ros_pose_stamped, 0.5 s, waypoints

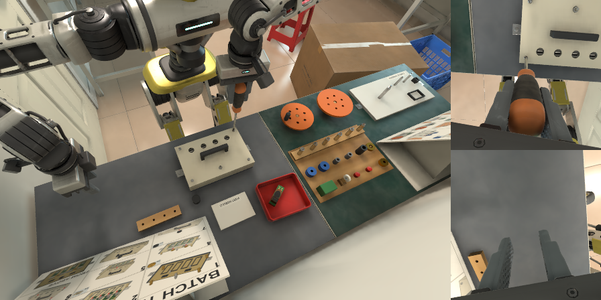R 291 -391 912, 0 0 -100, -100 8 0, 32. L 280 27 1007, -1 0 -100, -24 -97 0, 29. Base. Camera 606 -212 1451, -40 26 -88, 48 88 5
right_pose: {position: {x: 0.2913, y: -0.3912, z: 0.9120}, orientation: {x: 0.677, y: -0.736, z: 0.001, w: 0.001}}
right_gripper: {position: 0.0324}
left_pose: {position: {x: 0.2804, y: 0.0267, z: 1.0073}, orientation: {x: -0.993, y: 0.120, z: 0.004, w: 0.001}}
left_gripper: {position: 0.0288}
base: {forward: 0.0000, left: 0.0000, turn_left: 0.000}

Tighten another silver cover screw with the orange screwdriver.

right_pose: {position: {x: 0.2912, y: -0.3910, z: 0.9121}, orientation: {x: 0.677, y: -0.736, z: 0.001, w: 0.001}}
left_pose: {position: {x: 0.2799, y: 0.0258, z: 1.0022}, orientation: {x: -0.956, y: -0.295, z: 0.005, w: -0.001}}
left_gripper: {position: 0.0013}
